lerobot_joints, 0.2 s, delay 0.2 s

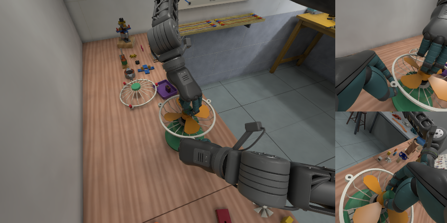R joints 59 35 -86 103 88 -54 -47, 394 -4 176, 0 -1 -100, -26 97 -1, 18, tips 15 30 124, 24 63 126, 6 64 125, -10 41 59. L joints 5 41 -31 106 73 -47 6, 426 101 146, -28 -58 -77, -90 44 0, 5, tips 15 -32 124, 16 -59 126, 7 -45 63, -10 -43 56. Torso joints 485. Base. Camera 568 296 560, -21 -61 -76, -94 34 -1
{"right_j1.pos": 59.0, "right_j2.pos": 35.5, "right_j3.pos": -86.0, "right_j4.pos": 102.8, "right_j5.pos": 88.3, "right_j6.pos": -54.0, "right_j7.pos": -46.7, "right_grip.pos": 19, "right_thumb_x.pos": 15.5, "right_thumb_y.pos": 30.5, "right_thumb_z.pos": 124.3, "right_index_x.pos": 24.0, "right_index_y.pos": 63.0, "right_index_z.pos": 125.6, "right_middle_x.pos": 6.0, "right_middle_y.pos": 64.0, "right_middle_z.pos": 125.0, "right_ring_x.pos": -9.8, "right_ring_y.pos": 40.9, "right_ring_z.pos": 58.6, "left_j1.pos": 5.2, "left_j2.pos": 40.6, "left_j3.pos": -31.0, "left_j4.pos": 105.8, "left_j5.pos": 73.2, "left_j6.pos": -46.5, "left_j7.pos": 6.3, "left_grip.pos": 5, "left_thumb_x.pos": 14.9, "left_thumb_y.pos": -32.3, "left_thumb_z.pos": 123.6, "left_index_x.pos": 15.6, "left_index_y.pos": -59.0, "left_index_z.pos": 125.8, "left_middle_x.pos": 6.8, "left_middle_y.pos": -45.4, "left_middle_z.pos": 63.4, "left_ring_x.pos": -10.3, "left_ring_y.pos": -42.5, "left_ring_z.pos": 56.4, "t1.pos": 485.2, "forward.pos": 0.0, "left.pos": 0.0, "turn_left.pos": 0.0}

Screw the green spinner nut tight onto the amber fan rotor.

{"right_j1.pos": 36.7, "right_j2.pos": 37.4, "right_j3.pos": -68.8, "right_j4.pos": 117.1, "right_j5.pos": 40.7, "right_j6.pos": -58.0, "right_j7.pos": 11.4, "right_grip.pos": 3, "right_thumb_x.pos": 17.3, "right_thumb_y.pos": 49.9, "right_thumb_z.pos": 118.2, "right_index_x.pos": 22.0, "right_index_y.pos": 52.8, "right_index_z.pos": 121.6, "right_middle_x.pos": 5.5, "right_middle_y.pos": 55.4, "right_middle_z.pos": 121.5, "right_ring_x.pos": -9.8, "right_ring_y.pos": 42.2, "right_ring_z.pos": 56.1, "left_j1.pos": 5.2, "left_j2.pos": 40.6, "left_j3.pos": -31.0, "left_j4.pos": 105.8, "left_j5.pos": 73.1, "left_j6.pos": -46.5, "left_j7.pos": 6.4, "left_grip.pos": 0, "left_thumb_x.pos": 17.0, "left_thumb_y.pos": -40.2, "left_thumb_z.pos": 121.7, "left_index_x.pos": 17.9, "left_index_y.pos": -49.8, "left_index_z.pos": 122.8, "left_middle_x.pos": 6.7, "left_middle_y.pos": -45.4, "left_middle_z.pos": 62.9, "left_ring_x.pos": -10.3, "left_ring_y.pos": -42.5, "left_ring_z.pos": 56.5, "t1.pos": 485.3, "forward.pos": 0.0, "left.pos": 0.0, "turn_left.pos": 0.0}
